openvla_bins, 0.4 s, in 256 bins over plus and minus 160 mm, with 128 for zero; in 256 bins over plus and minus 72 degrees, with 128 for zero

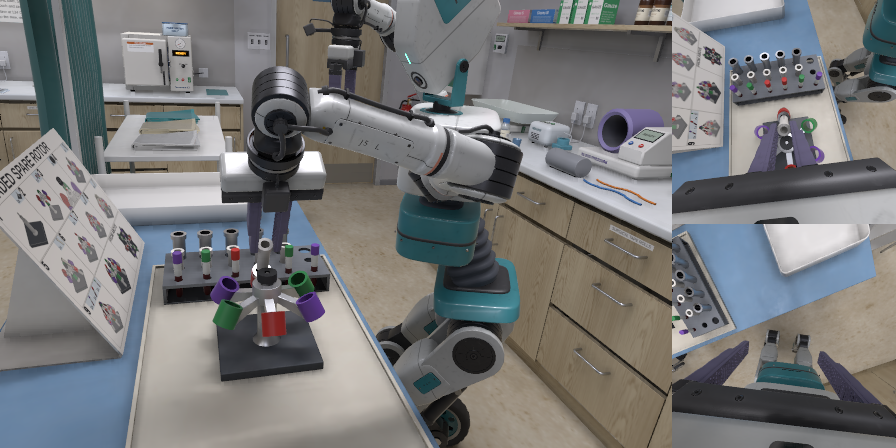R 12 -251 1189, -6 93 37, 26 -34 90, 128. L -106 26 746, -17 62 77, 97 -5 26, 23. Base. Camera 486, 6 -93 -37

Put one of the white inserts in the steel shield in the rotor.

128 128 128 128 128 128 255 123 145 150 128 128 128 0 128 128 128
